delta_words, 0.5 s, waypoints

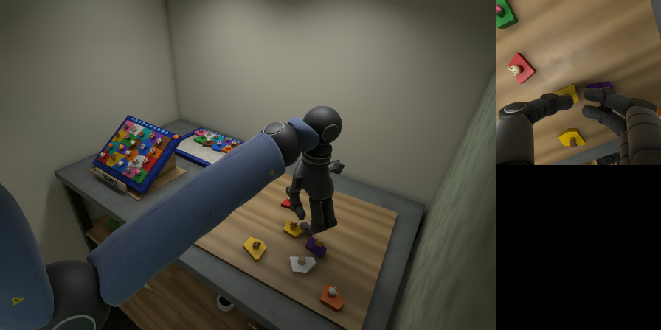R 151 503 530, 0 100 1, 42 1 -91, 14, tips 0 -19 159, 15 17 160, -15 17 160. Base. Camera 563, 1 54 84, 100 -2 0

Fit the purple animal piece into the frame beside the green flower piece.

R right 24 down 13 near 43 tipnear 1 cw 6t500500500i500500500m500500500 B500500500
